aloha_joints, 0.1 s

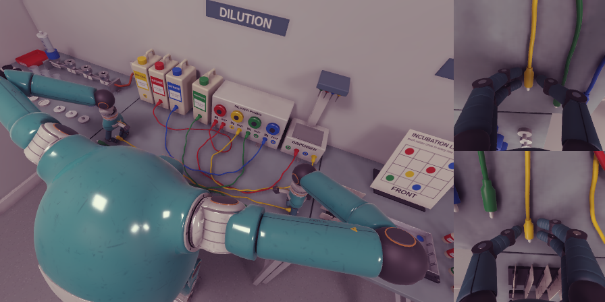R joints 56 105 -67 130 80 -65 34, 315 -425 18, 5 -12 -99, 98 20 3, 23, tips 0 -21 145, 12 20 146, -12 19 147. L joints 49 101 -57 135 77 -71 50, 308 384 18, 6 12 -99, -100 7 -5, 23, tips 0 20 145, 12 -19 146, -12 -20 147. Torso joints 472. Base. Camera -150 -293 784, 61 20 -76, 41 -91 8
[0.861, 1.756, -0.993, 2.358, 1.336, -1.239, 0.880, 0.18, 0.000, 0.020, 0.145, 0.012, -0.019, 0.146, -0.012, -0.020, 0.147, 0.981, 1.840, -1.174, 2.265, 1.394, -1.135, 0.597, 0.19, 0.000, -0.021, 0.145, 0.012, 0.020, 0.146, -0.012, 0.019, 0.147, 0.472, 0.000, 0.000, 0.000]

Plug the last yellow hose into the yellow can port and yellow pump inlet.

[0.859, 1.749, -0.995, 2.358, 1.325, -1.237, 0.888, 0.13, 0.000, 0.017, 0.146, 0.012, -0.015, 0.146, -0.012, -0.015, 0.147, 0.981, 1.836, -1.174, 2.267, 1.388, -1.135, 0.602, 0.12, 0.000, -0.017, 0.145, 0.012, 0.016, 0.146, -0.012, 0.014, 0.147, 0.471, 0.000, 0.000, 0.000]
